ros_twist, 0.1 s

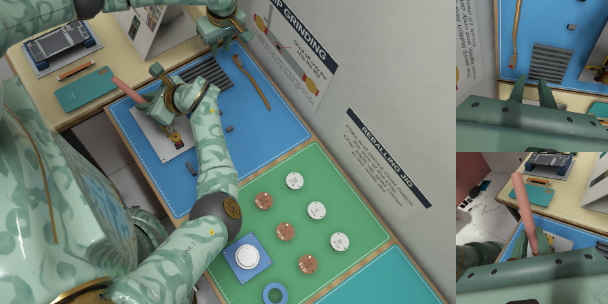R 306 229 81, -44 63 -65, 82 57 0, 19. L 547 251 102, -1 0 -100, -100 5 1, 27. Base. Camera 189 -283 990, 23 29 -93, 84 -55 3

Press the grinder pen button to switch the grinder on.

right_twist: {linear: {x: 0.008, y: -0.011, z: -0.013}, angular: {x: 0.00, y: 0.00, z: 0.00}}
right_gripper: {position: 0.000}
left_twist: {linear: {x: 0.000, y: 0.000, z: 0.000}, angular: {x: 0.00, y: 0.00, z: 0.00}}
left_gripper: {position: 0.027}
cmd_vel: {linear: {x: 0.000, y: 0.000}, angular: {z: 0.00}}
